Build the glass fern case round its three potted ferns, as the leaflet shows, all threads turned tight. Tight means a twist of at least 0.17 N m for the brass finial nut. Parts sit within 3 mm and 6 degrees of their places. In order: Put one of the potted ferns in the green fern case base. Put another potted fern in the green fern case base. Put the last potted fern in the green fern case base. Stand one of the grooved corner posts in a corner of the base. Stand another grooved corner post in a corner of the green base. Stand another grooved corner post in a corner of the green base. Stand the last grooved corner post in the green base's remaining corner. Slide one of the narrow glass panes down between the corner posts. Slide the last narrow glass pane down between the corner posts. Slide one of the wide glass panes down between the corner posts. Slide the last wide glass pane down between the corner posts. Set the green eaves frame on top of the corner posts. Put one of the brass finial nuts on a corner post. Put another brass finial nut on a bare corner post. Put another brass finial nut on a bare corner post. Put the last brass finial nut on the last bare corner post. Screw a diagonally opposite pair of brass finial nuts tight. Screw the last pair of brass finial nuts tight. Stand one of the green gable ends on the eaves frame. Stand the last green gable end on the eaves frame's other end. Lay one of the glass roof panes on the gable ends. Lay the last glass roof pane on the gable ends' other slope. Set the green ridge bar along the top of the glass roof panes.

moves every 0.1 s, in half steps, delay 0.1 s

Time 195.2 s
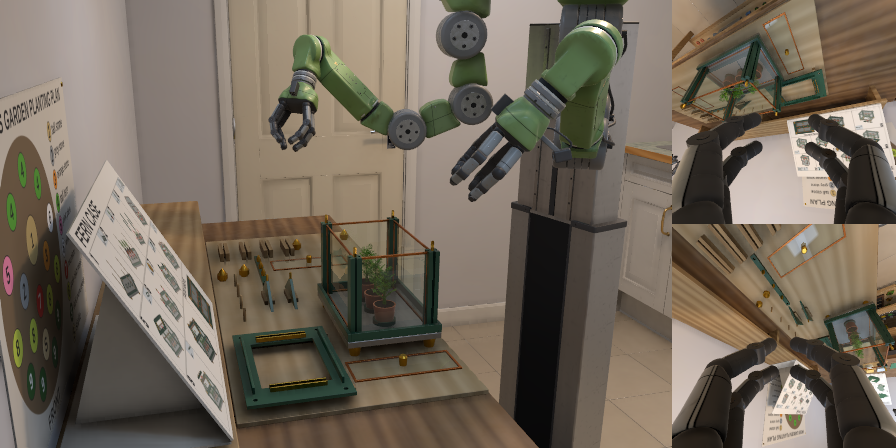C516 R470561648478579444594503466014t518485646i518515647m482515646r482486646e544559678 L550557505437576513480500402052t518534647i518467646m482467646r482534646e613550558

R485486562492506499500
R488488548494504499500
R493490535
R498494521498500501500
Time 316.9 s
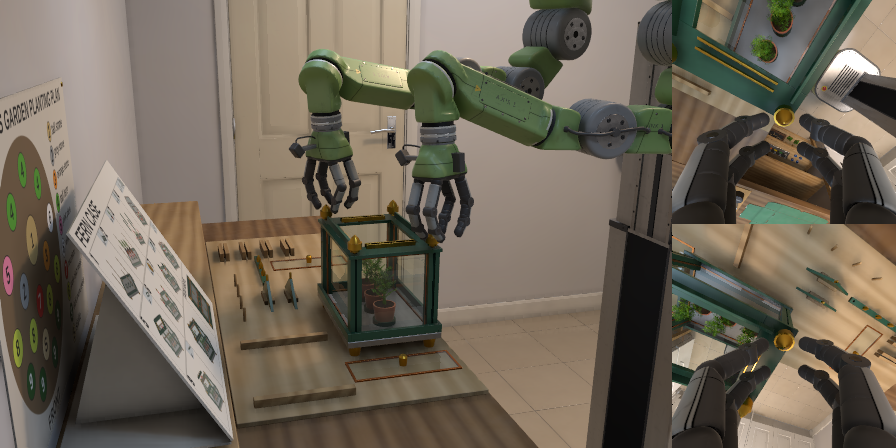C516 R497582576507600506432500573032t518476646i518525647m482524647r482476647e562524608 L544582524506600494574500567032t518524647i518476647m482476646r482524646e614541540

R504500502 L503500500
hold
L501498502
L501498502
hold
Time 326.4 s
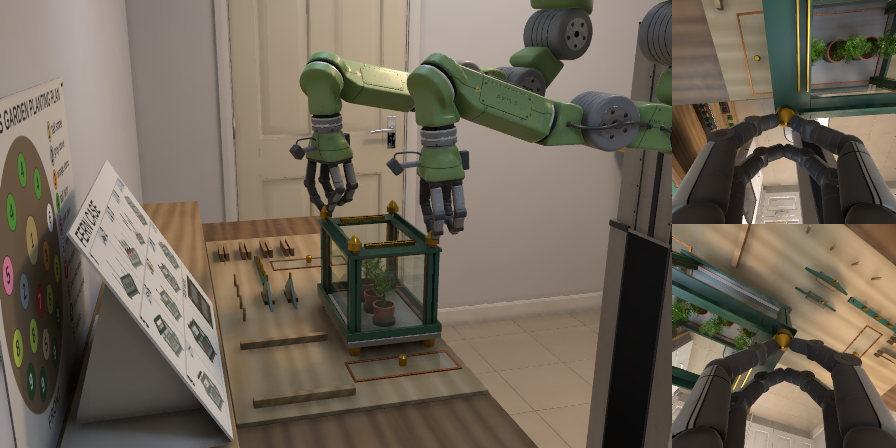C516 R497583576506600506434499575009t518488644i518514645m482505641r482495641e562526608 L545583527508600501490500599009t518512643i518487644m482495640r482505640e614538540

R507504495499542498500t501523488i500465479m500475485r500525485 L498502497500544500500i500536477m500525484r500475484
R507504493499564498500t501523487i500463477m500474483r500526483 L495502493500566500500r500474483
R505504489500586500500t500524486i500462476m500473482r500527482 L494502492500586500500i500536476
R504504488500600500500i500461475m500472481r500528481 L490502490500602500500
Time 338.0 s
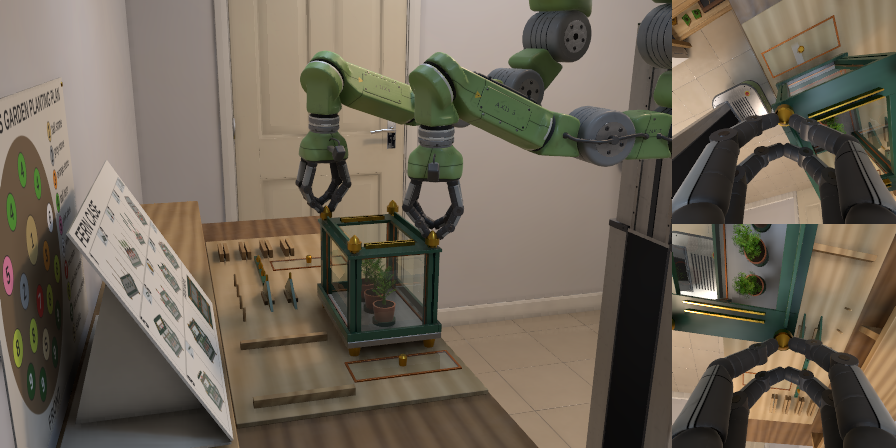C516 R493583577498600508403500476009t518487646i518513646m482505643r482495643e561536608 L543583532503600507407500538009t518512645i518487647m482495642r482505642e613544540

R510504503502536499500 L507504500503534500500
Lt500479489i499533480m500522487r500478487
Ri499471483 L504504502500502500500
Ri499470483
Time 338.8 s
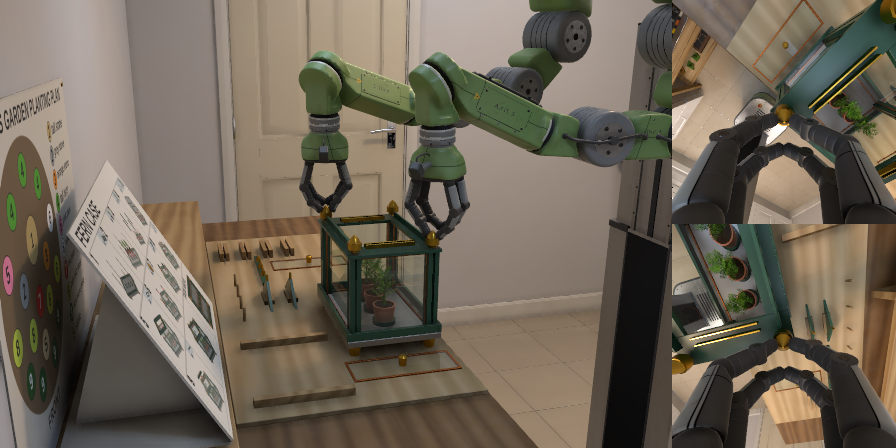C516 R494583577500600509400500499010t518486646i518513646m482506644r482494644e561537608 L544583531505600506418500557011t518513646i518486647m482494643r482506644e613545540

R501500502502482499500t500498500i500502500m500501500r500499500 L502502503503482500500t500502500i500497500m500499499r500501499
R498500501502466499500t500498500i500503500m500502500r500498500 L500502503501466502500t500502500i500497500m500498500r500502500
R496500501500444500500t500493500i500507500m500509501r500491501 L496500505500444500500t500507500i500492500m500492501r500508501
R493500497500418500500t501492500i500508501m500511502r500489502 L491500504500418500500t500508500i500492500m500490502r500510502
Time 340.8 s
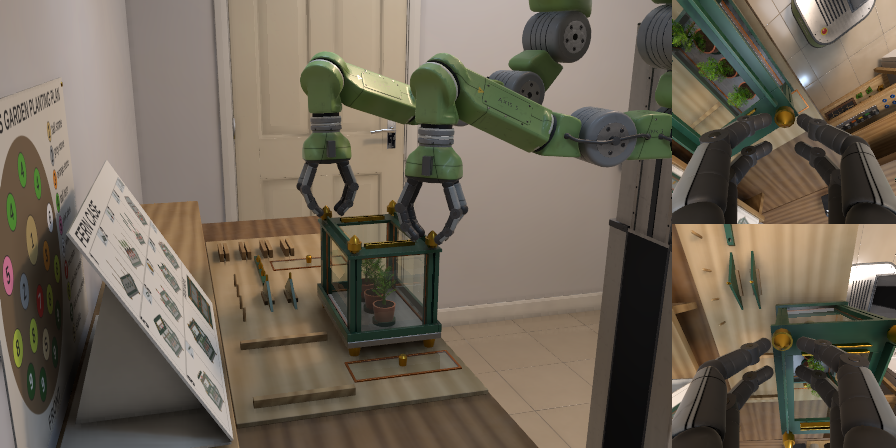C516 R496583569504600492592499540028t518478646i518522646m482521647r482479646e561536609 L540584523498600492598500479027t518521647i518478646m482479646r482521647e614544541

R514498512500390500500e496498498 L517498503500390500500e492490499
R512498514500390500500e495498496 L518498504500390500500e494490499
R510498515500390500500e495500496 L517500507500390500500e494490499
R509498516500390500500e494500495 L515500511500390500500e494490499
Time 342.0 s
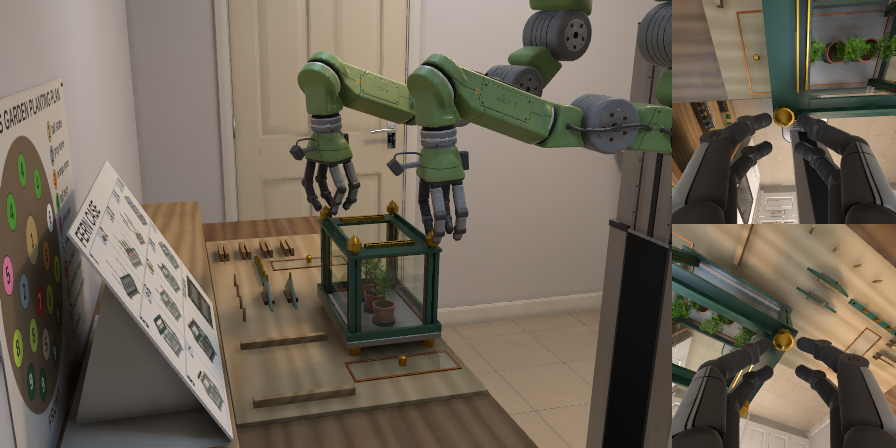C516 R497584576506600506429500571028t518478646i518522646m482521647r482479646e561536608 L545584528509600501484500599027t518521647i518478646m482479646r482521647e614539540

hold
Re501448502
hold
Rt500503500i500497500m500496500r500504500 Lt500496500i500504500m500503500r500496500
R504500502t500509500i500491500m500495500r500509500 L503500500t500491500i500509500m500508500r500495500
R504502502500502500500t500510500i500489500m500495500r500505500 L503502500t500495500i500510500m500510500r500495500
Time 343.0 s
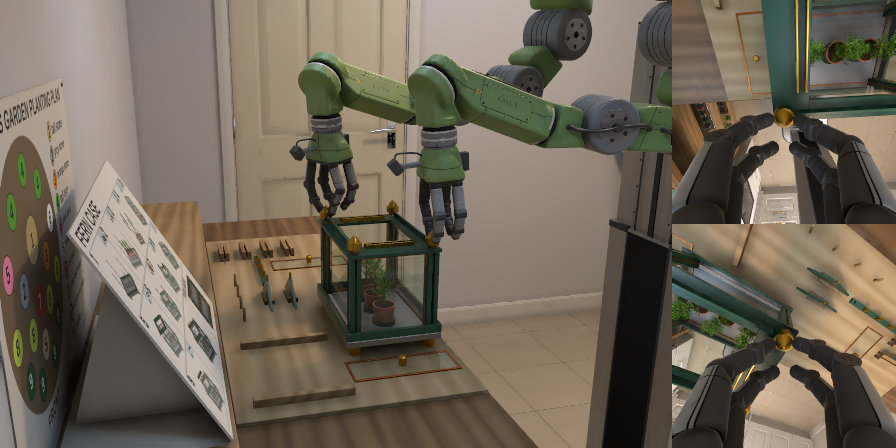C516 R497584576506600506432500573018t518483647i518517647m482513647r482487647e561535608 L545584528508600501486500599021t518517647i518481647m482487646r482513647e615539540

R507500500500530500500 L502502496499530498500
R508500497500546500500t500508497i500490497e497492500 L503502493499548498500
R507504493502568499500i500492497r500503499 L501504492500570500500i500509497
R507504490502588499500t500507498i500490497m500497499r500503499 L497506490502588499500t500494498i500509498m500502500r500497499
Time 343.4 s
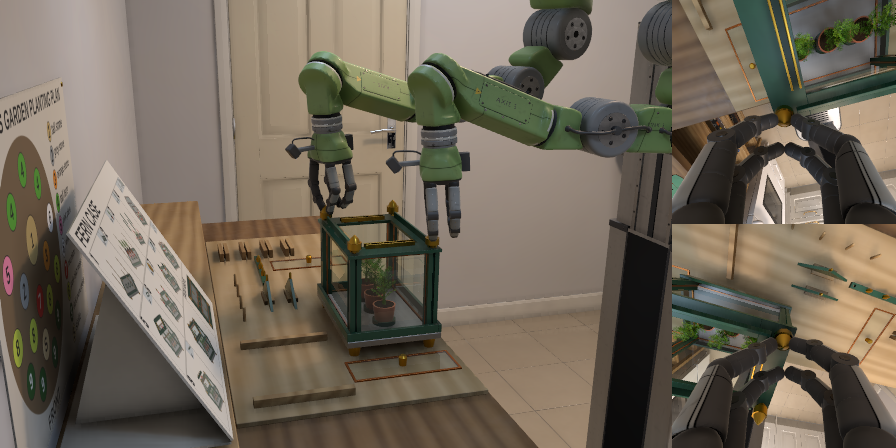C516 R498583575507600504454500589011t518486646i518513646m482508644r482493644e561534608 L545584527508600499514500599012t519514646i518486645m482494644r482508644e614541540

R506504488500604500500t500509497i500489496m500496498r500504498 L495504489499602498500t500493497i500511497m500503499r500496498
R504504488500610500500i500488496m500494498r500505498 L491504491499610498500t500492497i500512496m500505498r500495498e494514502
R501504487499612498500t500511496i500486494m500493497r500506497e496514501 L490506493499614498500t500491496i500513495m500506497r500494497e496510501
R498504487499614498500i500485494m500492497r500507497e497500502 L488506496499614498500t500490496i500515495m500507497r500493497e497512500
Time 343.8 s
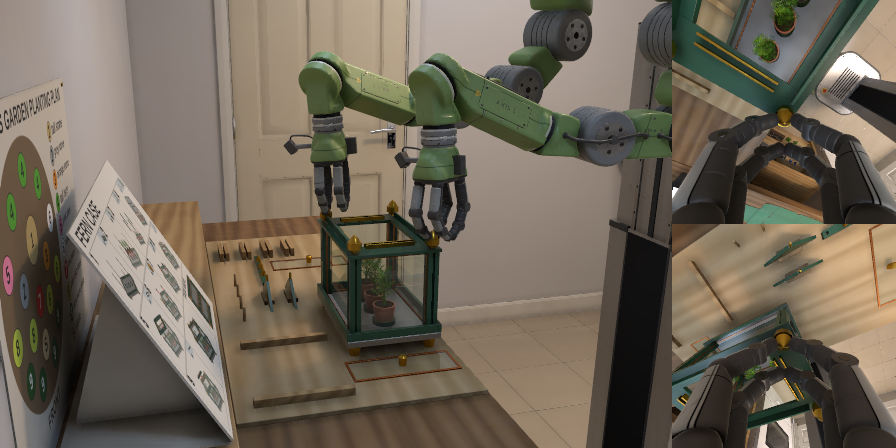C516 R498583571508600497538500592010t518487646i518513646m482507644r482494644e560538608 L543583523504600493585501553011t519514646i518487646m482495644r482507644e613545540

R495504489500614500500t500512495i500483493m500492496r500509496e502496503 L487506499499614498500t500489496i500516494m500508497r500492497e497512500
R493504493500614500500t500513494i500482492m500491495r500510495e504500502 L487506502500614500500i500517493m500509496r500491496e498510501
R491504494500614500500t500514494i500480491m500489495r500511495e502502503 L486506505500614500500t500488495i500519492m500510495r500489495e500510500
R490504497498614501500t500515493m500488494r500512494e500504500 L487506509499614498500t500486494i500520491m500512494r500488494e497510500
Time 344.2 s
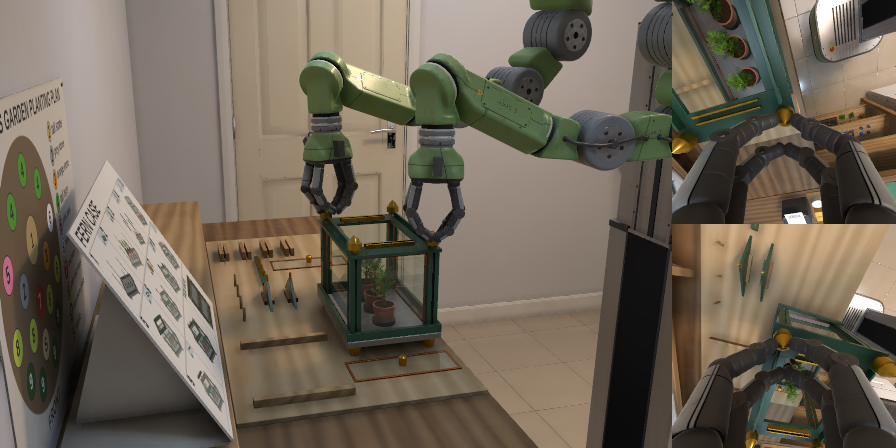C516 R496583569503600493595500533010t518487646i518513646m482506643r482495643e561537608 L539583523497600493596501472011t519513646i518487646m482495644r482507644e614546540

R488504501498614501500t500516493i500479490m500487494r500513494e505504504 L489504513497614500500i500521491m500513494r500487494e497512500
R489504505497614500500t500517492i500478489m500486493r500514493e501500502 L492504516498614501500t500485494i500522490m500514493r500486493e497514500
R490504507499616498500t500518492i500476488m500485492r500515492e501498502 L496506518500616500500t500484493i500523489m500515492r500485492e496514498
R493504510500614500500t500519491i500475487m500484491r500516491e499500498 L498506518500614500500t500483492i500525488m500516491r500483491e496508498
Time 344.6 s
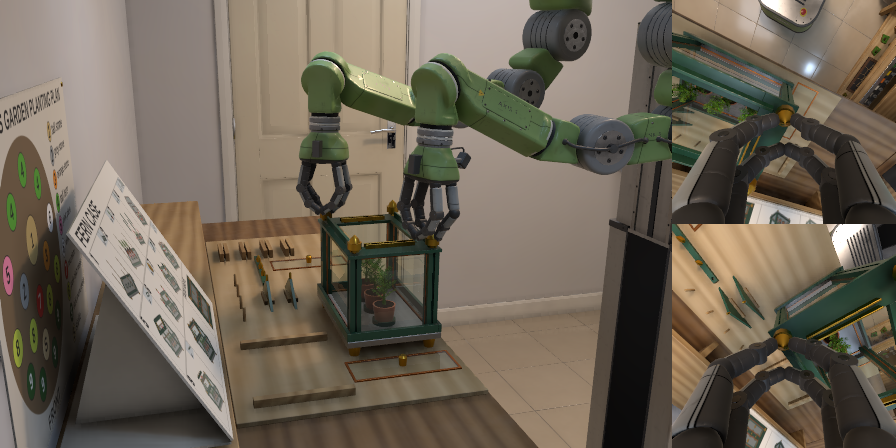C516 R492583569497600492592500460010t518487646i518513646m482506643r482495643e562537609 L537583525492600496551501414008t519512646i518488646m482496644r482507644e613548540

R494504512500614500500i500474487m500483491r500517491e502500499 L501504519498614501500t499484492m500517490r500482490e497506500
R496504515500614500500 L506504518498614501500t499483492i500525487m500518490r500481490e499502498
R499504516500614500500 L507506517498614501500m500517490r500482490e499496498
R502504516500614500500 L509506516500614500500t499484492i500524488m500516491r500483491e499492498
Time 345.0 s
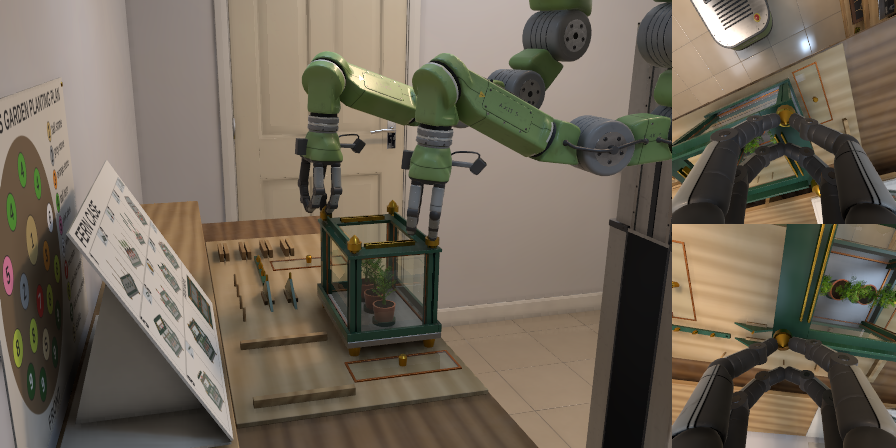C516 R490583572492600498520500402009t518487646i518512646m482506643r482495643e562538608 L537583529492600504460500408008t519512646i518488646m482496643r482506644e614548540

R506504515500614500500e498504497 L512506514500614500500t499484493r500484492e497492500
R509504516502614499500e500498497 L514506512500614500500t500485493i500523488m500515492e497498500
R512504514502614499500m500484491r500516491 L517506510500614500500e497498500
R514504512502614499500i500475487 L519506506500614500500r500485492e498496501
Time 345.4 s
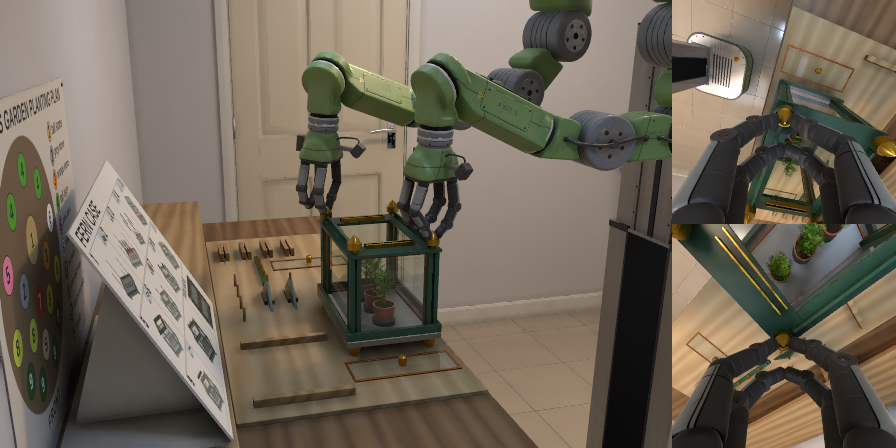C516 R490583575492600504449500414009t518487646i518513646m482506643r482495643e562538608 L539583531497600508409500459008t519512646i518488646m482496643r482506644e613546540

R517504510502614499500t501518492m500484492e495498496 L520506503501614502500i500523488e497496500
R519504509502608499500r500516492e498494497 L518506502501608502500e497500500
R516504506502590499500 L516506498500590500500t499485493i500524488r500484492e497500500
R514504502500566500500 L512506499502566499500
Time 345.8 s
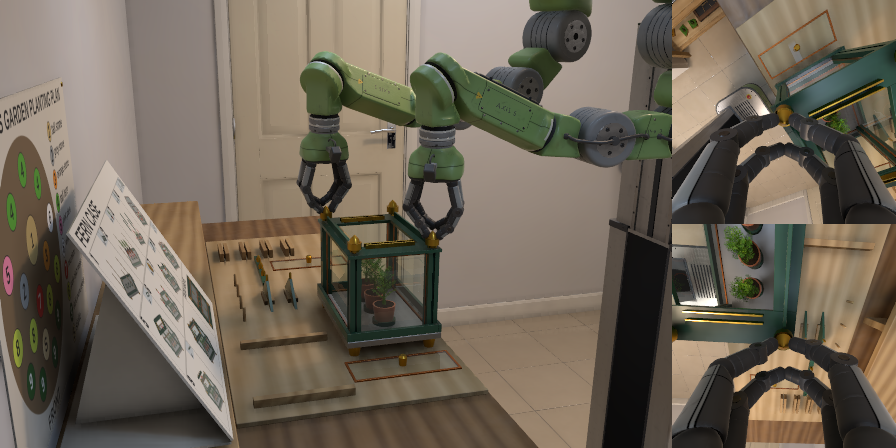C516 R493583577499600509401500484009t519487646i518513646m482506643r482495643e561538608 L543583531503600507410499544009t519512646i518487646m482496643r482506644e613545540

R508504501500536500500 L507506500502536499500
Rt500517492i500476488m500485492r500514492
Rt500516493m500486493
Ri500477489r500514493
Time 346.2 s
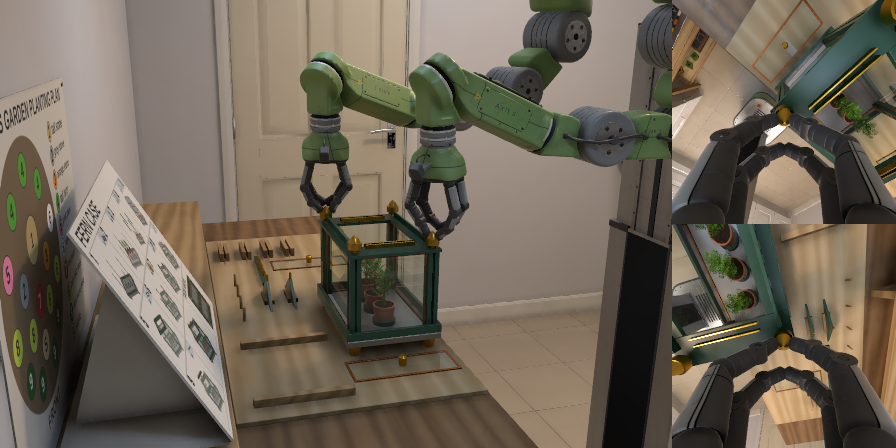C516 R494583577500600508400500499010t519487646i518513647m482506644r482495643e561538608 L543583531504600507418500557009t519512646i518487646m482496643r482506644e613545540

R504502499t500511496i500484494m500491496r500509496 Lt499490496i500517493m500510495r500489495
R504500499t500503499i500496499m500498499r500502499 L504502502t500498499i500504499m500503499r500497499
R503498500502496499500t500499500i500501500m500501500r500499500 L504502502502498499500t500501500i500499500m500499500r500501500
R502500499502492499500t500498500i500502500m500501500r500499500 L502502503502492499500t500501500i500498500m500499500r500501500
R500500500500484500500t500498500i500503500m500501500r500498500 L502502503500482500500t500502500i500497500m500498500r500502500
R498500501500466500500t500498500i500503500m500502500r500498500 L499500506500466500500t500502500i500497500m500498500r500502500
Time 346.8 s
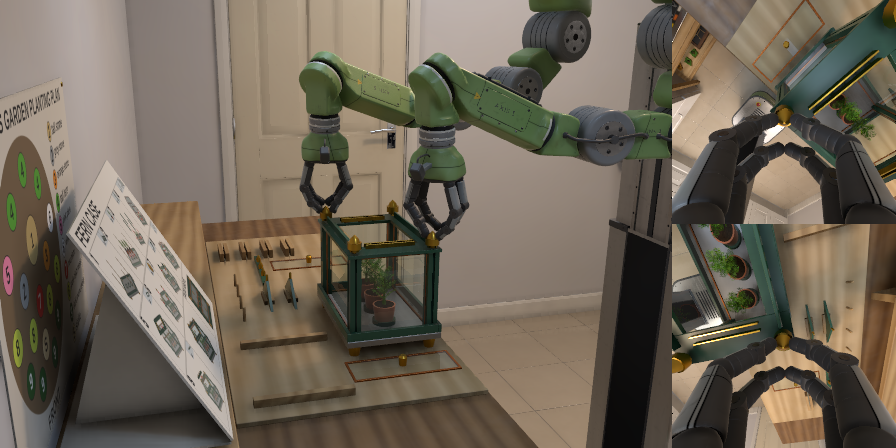C516 R494583577499600509400500493014t519484647i518514646m482508644r482493644e561538607 L543583531504600507414500552013t519514646i518485646m482493644r482509644e613544540

R496498501500444500500t500493500i500508500m500508501r500491501 L495500506500444500500t500507500i500493500m500490501r500508501
R493498497500418500500t500492500m500510502r500489502 L492500506500418500500t499508500m500488501r500510501
R491498494500398500500t500496500i500505500m500510502r500490502 L488498504500400500500m500489502r500509502
R493498490500390500500r500493501 L486498500501392502500t500501500r500506501e499502498
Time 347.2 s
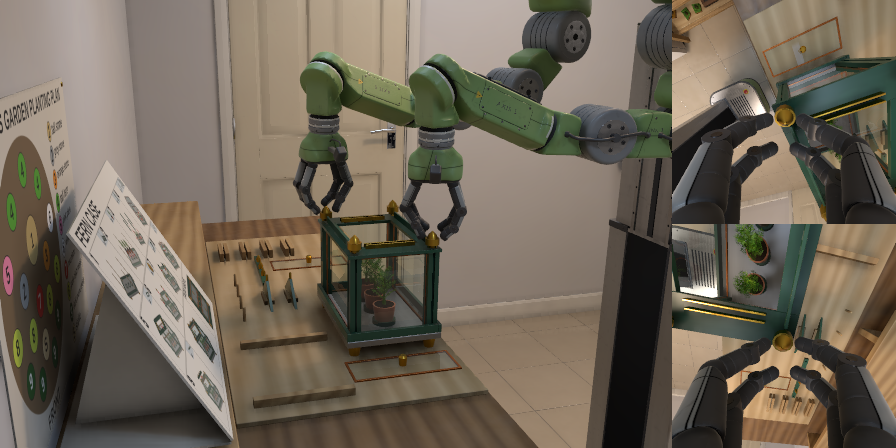C516 R491583576495600507421500439028t519477647i518521646m482517646r482483646e561537607 L541584532500600508400500497028t518522646i518479646m482483645r482518645e614543540

R496498491500390500500t500501500m500504501r500496501 L489498498501390502500m500496501e497514500
R497498490500390500500 L489498495500390500500e496514498
R501498487499392498500e500496503 L490500493500390500500e496508501
R502498486499392498500r500499500 L491500491500390500500r500501500e497504500
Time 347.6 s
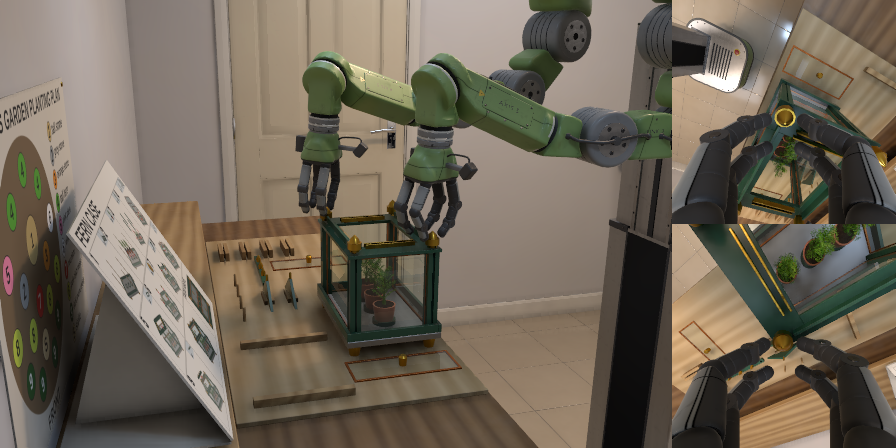C516 R490583573492600501491501400028t519478647i518522647m482521647r482479646e562537608 L538584530493600506435500424027t519522646i518478646m482479646r482521646e614545540

R505498487498390501500e498494501 L495498489500392500500e497504500
R509498489498390501500e501500502 L498498487500390500500e496504501
R513500491500390500500e498504501 L502500486500390500500e497502500
R514498492500390500500e496502501 L505498487500390500500e497500500
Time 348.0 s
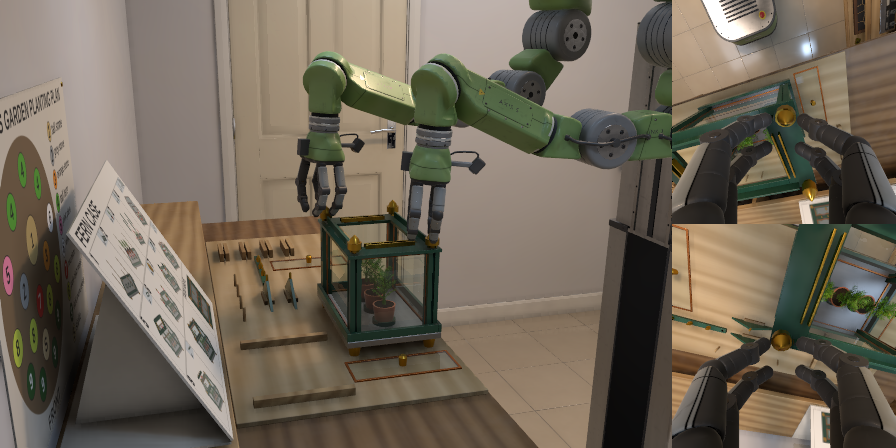C516 R491583570494600495567500426028t519478647i518522647m482521647r482479646e563537609 L536584527491600499512500401027t519522646i518478646m482479646r482521646e614545540

R515498494500390500500e496502501 L507498485500390500500e496498501
R518500497500390500500e494502499 L511498487500390500500e496496501
R517498500500390500500e496500501 L513498491500390500500e496494501
R518498502499390498500e494496499 L514500492500392500500e494496499
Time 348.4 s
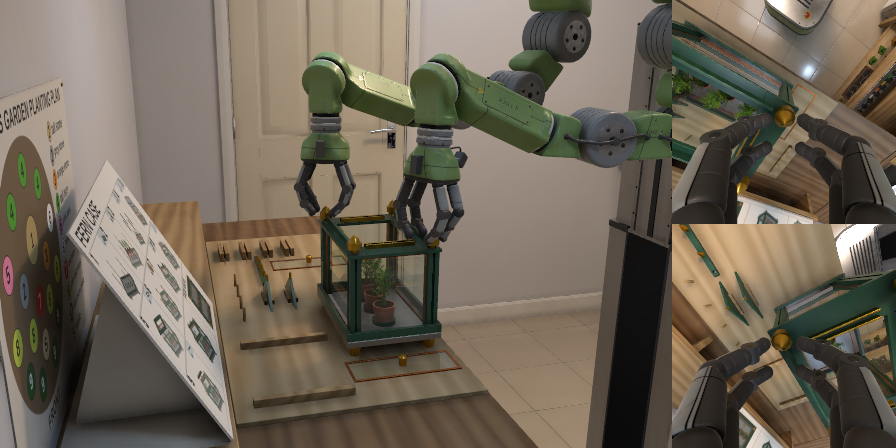C516 R495583568500600492600500499028t519478647i518522647m482521647r482479646e562538609 L538583524495600493581500442027t519522646i518478646m482479646r482521646e614545541

R519498506499390498500e492494496 L517500496500390500500e494496499
R517498510500390500500e494498499 L519498499500390500500e494492499
R514498512500390500500e496498498 L518498502500390500500e494490499
R512498514500390500500e492496496 L518500504500390500500e494490499
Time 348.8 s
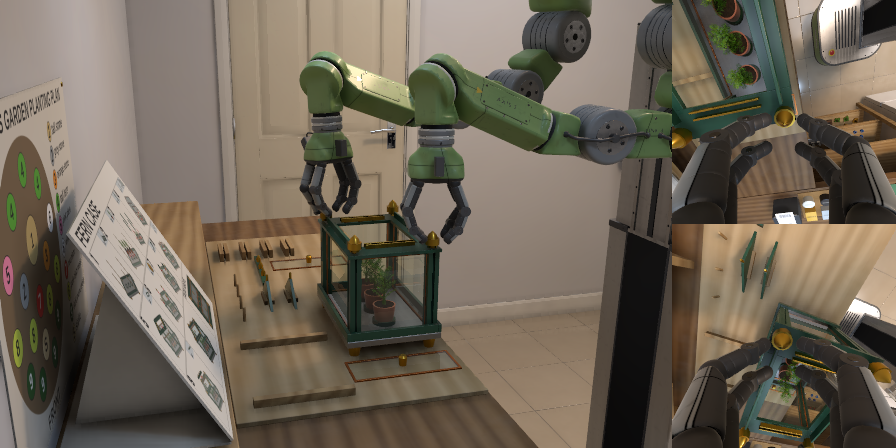C516 R498584570506600494568500573028t519478647i518522647m482521647r482479646e561537609 L542584523502600492598500520027t519522646i518478646m482479646r482521646e614543541

R509496516500390500500e493496497 L517498507500390500500e496490498
R507498517500390500500e496498498 L514498510500390500500e493492497
R504498517500390500500e495498496 L512500514502390499500e495492496
R502498516500388500500e494498495 L510498515500390500500e496490498
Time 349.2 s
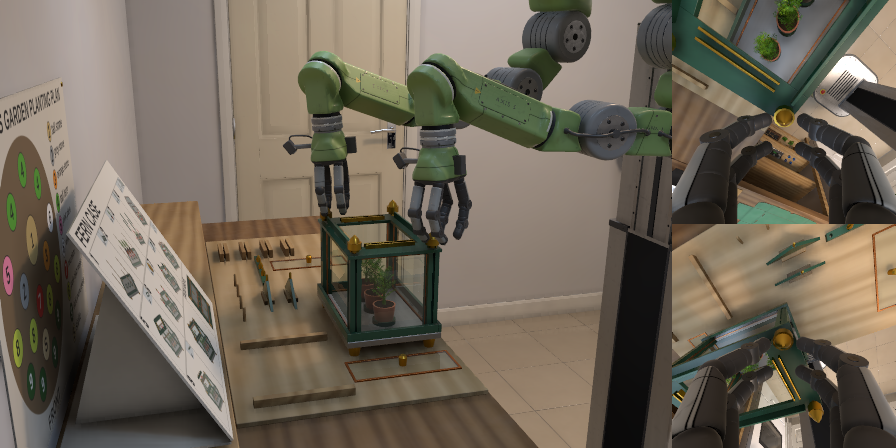C516 R499583573508600501492500600028t519478647i518522647m482521647r482479646e560537608 L545584525507600496552500586027t519522646i518478646m482479646r482521646e614541540

R499498516500394500500e496500498 L508498514500396500500e499490498
R498500514500412500500e495500496 L505500514500412500500e499494498
R498502511502436499500 L504502512500434500500e499496498
R502500506500468500500 L502500506500466500500
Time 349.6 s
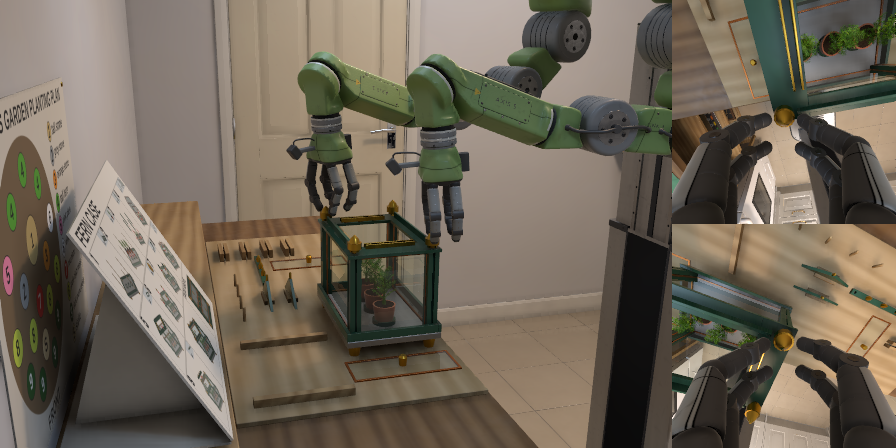C516 R497584576507600506433500574028t519478647i518522647m482521647r482479646e560537608 L545584528509600501489500599027t519522646i518478646m482479646r482521646e614539540

R502498503500490500500
hold
hold
R504498502
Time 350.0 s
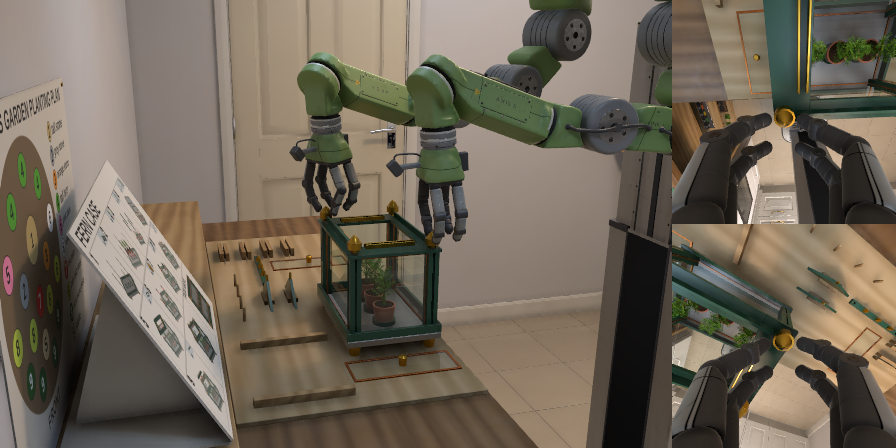C516 R497584576507600507430500571028t519478647i518522647m482521647r482479646e560537607 L545584528509600502485500599027t519522646i518478646m482479646r482521646e614539540

hold
Rt500505500i500496500m500496500r500503500 L504498502t500498500i500504500m500503500r500497500
R504498502498500501500t500510500i500491500m500495500r500509500 Lt500492500i500509500m500509500r500492500
Rt500506500i500490500m500495500r500510500 L504500502t500498500i500502499m500502500r500498500
R504498502500502500500t500506500i500495500m500495500r500505500 Lt500491497i500515495m500515495r500485495
R504500502500504500500t500500499i500501499m500495500r500504500e500490500 L501500502500502500500t499495498i500510496m500508497r500492497
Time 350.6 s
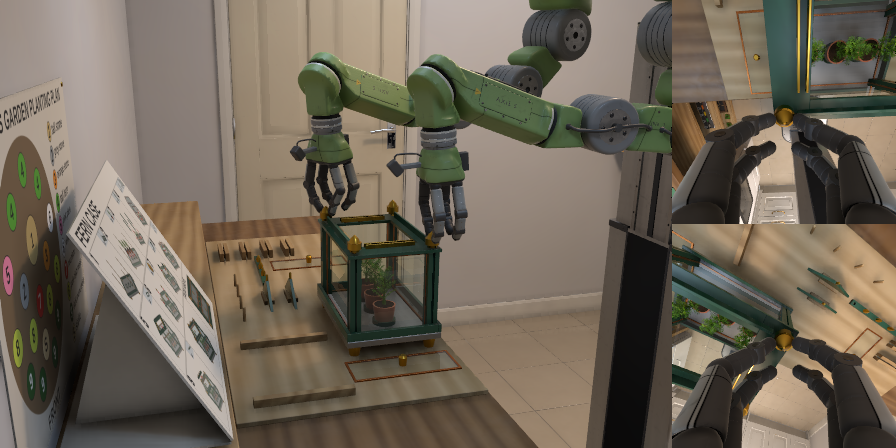C516 R497584576506600506430500571015t519484647i518516647m482516647r482487647e561537608 L546584528508600502485500599018t519517646i518483646m482484646r482517646e615539540

R504500502500508500500t500504498i500495498m500497499r500503499e499492498 L501500502500508500500i500507498m500505498
R506500501500516500500t500507497i500488496m500493497r500508497e498492501 L503502500500516500500i500506498m500501500r500499500
R504500499500530500500 L502502499500530500500t500496499i500507498m500502500r500498500
R508500497500546500500i500491497e498486501 L502502496500548500500t500495498i500508497m500503499r500497499
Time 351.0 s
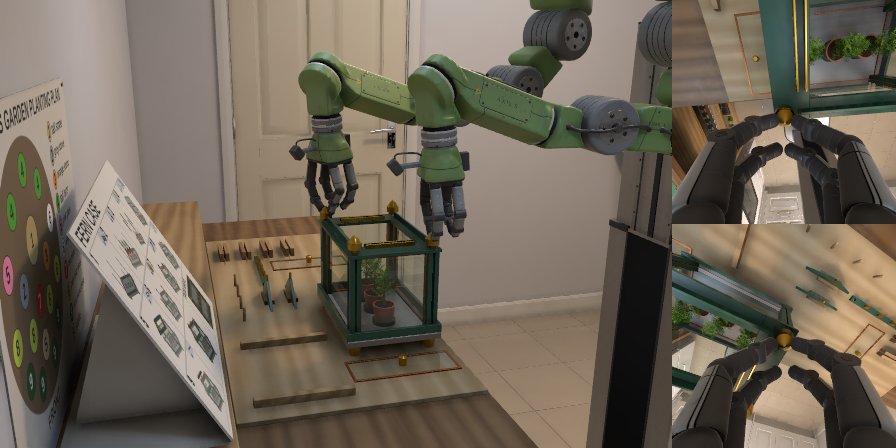C516 R498583576507600506437500578011t519487646i518514646m482510645r482492645e561535608 L546584528508600501493500600012t518515645i518487645m482492643r482508643e614540540

R508500494500568500500t500507498i500490497m500497499r500503499e501486504 L500502493500570500500t500494499i500510497m500504499r500496499
R507502490500588500500t500508497i500488496m500496498r500505498 L497502490500588500500t500493498i500511496m500505498r500495498
R506502488499600498500t500509496i500487495m500494497r500506497e494504499 L496502491500600500500t500491497i500514495m500507497r500494497e492518499
R504502488499604498500t500510496i500485494m500493497r500507497e497498502 L491502491500606500500t500490497i500516494m500508497r500492497e493512500
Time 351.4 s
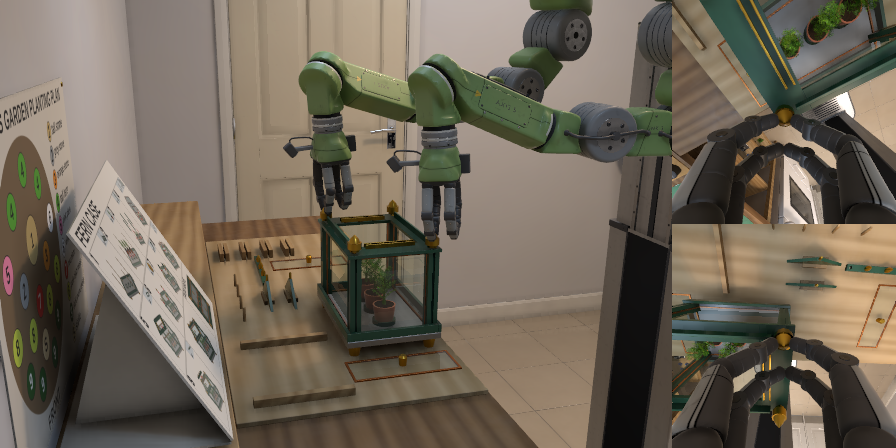C516 R499583573508600502487499599010t519487646i518514646m482508644r482495644e561534608 L545584525507600496547500588011t518513645i518487645m482494643r482507643e614544540

R501502487500608500500t500511496i500484494m500492497r500508497e500498500 L488502494500610500500t500490496i500517493m500509496r500491496e496508501
R499502488500608500500t500512495i500482493m500491496r500509496e501500502 L488502496500610500500t500488495i500519492m500510495r500490495e496508501
R496500491497608500500t500513495i500481492m500490496r500510495e501498502 L487502499499610498500t501487495i500520492m500512495r500488495e496512501
R494502492497608500500t500514494i500480491m500489495r500511494e500498503 L485502503499610498500t501486494i500521490m500513494r500487494e496512501
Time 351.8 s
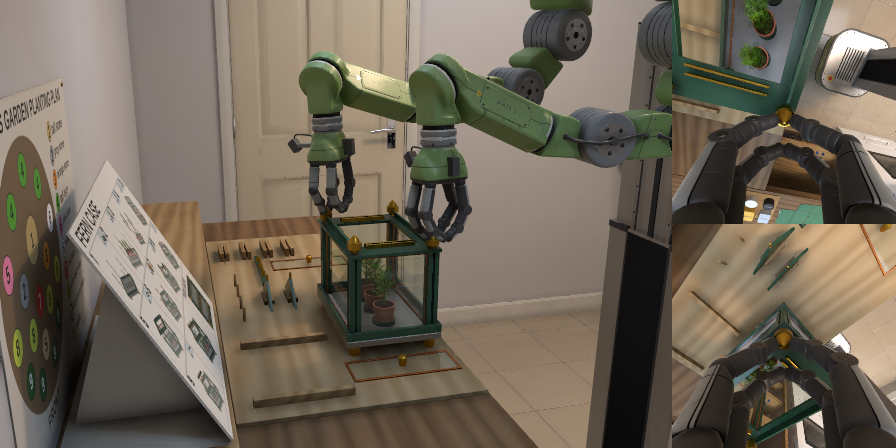C516 R498583570507600496555499584010t519487646i518513647m482507644r482495644e561534608 L543584523502600493593501537010t518513645i518487646m482494643r482506643e614545540

R491502494498608501500i500479490m500488494r500512494e500500500 L486502508500610500500i500523489m500514493r500486493e498510501
R490502497500606500500t500516493i500478489m500487493r500513493e501500502 L487502509500610500500t500484493i500524488m500515492r500485492e500510500
R490502500500606500500e500498500 L489502513498610501500i500525487m500516491r500484491e500510500
R490502503498608501500t500515493i500479490m500488494r500512494e498498501 L492502516498608501500t500483492i500526487m500517491r500483491e497510500
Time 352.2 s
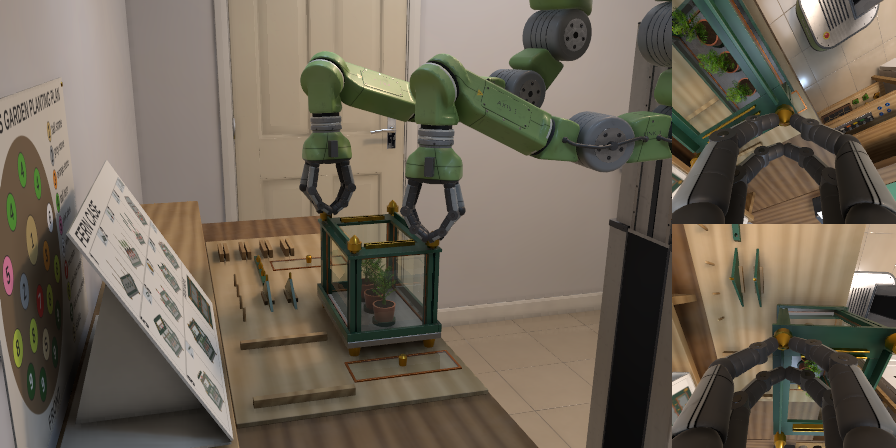C516 R495583568501600492600500509009t519487646i518513647m482507643r482496643e562533609 L538584523495600493586501448010t518513646i518487646m482495643r482506643e614547540

R492502506498608501500e501500502 L494504516500608500500t500482491i500527486m500518490r500481490e497510500
R493502507498604501500i500480490e504502502 L497504520500610500500t500481491i500528485m500519489r500480489e496508498
R494502509500588500500 L499504520498610501500t500480490i500529484m500521488e496508498
R497502507500564500500e496504498 L504504519498610501500i500530483m500522487r500479487e497504500
